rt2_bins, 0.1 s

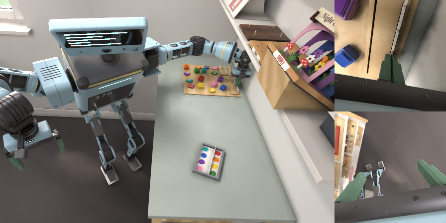R 466 -372 270, 0 0 -100, 0 -100 0, 110. L 335 774 40, 0 0 -100, 58 81 1, 2. Base. Camera 982 -276 856, -57 43 -70, 56 83 5

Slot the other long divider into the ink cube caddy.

0 128 128 128 128 128 128 0 134 117 135 128 129 126 255 128 128 128
